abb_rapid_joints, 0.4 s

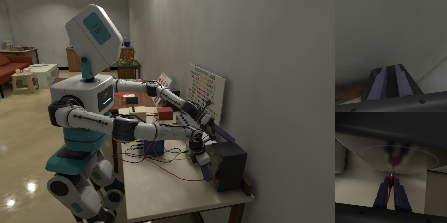R joints 92 23 -110 59 95 -55 17, 676 -161 48, 33 12 -94, 35 -94 0, 14. L joints 92 -2 -102 48 49 -30 93, 780 -95 225, 83 -36 -43, -11 -85 51, 23. Torso joints 319. Base. Camera 538 -989 696, -7 93 -36, 100 9 4
T_ROB_R: MoveAbsJ [91.6,22.5,-109.8,59.2,95.3,-54.6,17.2], vmax, fine, tool0;
T_ROB_R: g_MoveTo 13.5;
T_ROB_L: MoveAbsJ [91.9,-1.9,-101.8,48.1,48.7,-30.3,92.7], vmax, fine, tool0;
T_ROB_L: g_MoveTo 22.6;
Set_torso [318.9];
Set_base [0.0,0.0,0.0];

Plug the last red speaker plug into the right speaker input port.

T_ROB_R: MoveAbsJ [90.3,19.5,-108.7,53.3,96.3,-54.9,14.1], vmax, fine, tool0;
T_ROB_R: g_MoveTo 0.0;
T_ROB_L: MoveAbsJ [91.4,-2.6,-101.9,46.4,51.1,-29.7,90.6], vmax, fine, tool0;
T_ROB_L: g_MoveTo 23.0;
Set_base [-0.2,0.0,0.0];
